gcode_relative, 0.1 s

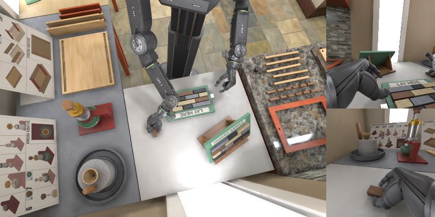R 592 8 15, 63 22 -74, 37 -93 4, 19, tips 12 17 104, 13 62 105, 5 37 62, -9 34 56, -18 33 50. L 290 269 95, 63 -48 -61, -75 -58 -31, 19, tips 12 -17 105, 12 -62 105, 5 -37 62, -8 -34 54, -18 -32 49. Base. Camera 718 96 938, -27 -8 -96, -29 96 0

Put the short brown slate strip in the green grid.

T2 G91 G1 X-1.8 Y10.1 Z0.5 A-0.5 B0.1 C0.4 S18.7
